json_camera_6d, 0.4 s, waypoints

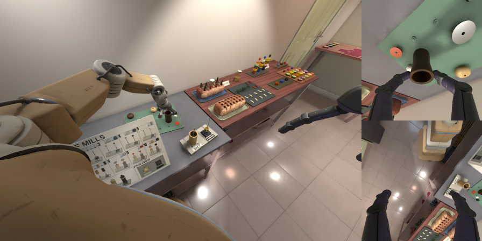R 324 49 277, 0 67 75, -87 -37 33, 126, tips 0 -74 146, 0 74 147. L -90 -50 835, 9 34 94, -97 -17 15, 43, tips 0 30 145, 0 -29 146. Base. Head 30 48. Camera 678, 0 -67 -75
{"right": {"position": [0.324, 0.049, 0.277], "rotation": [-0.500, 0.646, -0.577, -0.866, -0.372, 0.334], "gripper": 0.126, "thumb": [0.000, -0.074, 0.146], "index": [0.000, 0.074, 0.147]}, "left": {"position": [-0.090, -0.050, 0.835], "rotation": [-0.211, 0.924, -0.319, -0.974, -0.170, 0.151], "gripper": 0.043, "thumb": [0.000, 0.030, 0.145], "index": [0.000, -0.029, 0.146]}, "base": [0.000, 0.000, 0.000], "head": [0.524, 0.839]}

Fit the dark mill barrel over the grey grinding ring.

{"right": {"position": [0.323, 0.049, 0.277], "rotation": [-0.500, 0.646, -0.576, -0.866, -0.372, 0.334], "gripper": 0.126, "thumb": [0.000, -0.074, 0.146], "index": [0.000, 0.074, 0.147]}, "left": {"position": [-0.082, -0.064, 0.814], "rotation": [-0.211, 0.924, -0.319, -0.974, -0.170, 0.152], "gripper": 0.028, "thumb": [0.000, 0.012, 0.141], "index": [0.000, -0.006, 0.138]}, "base": [0.000, 0.000, 0.000], "head": [0.523, 0.839]}
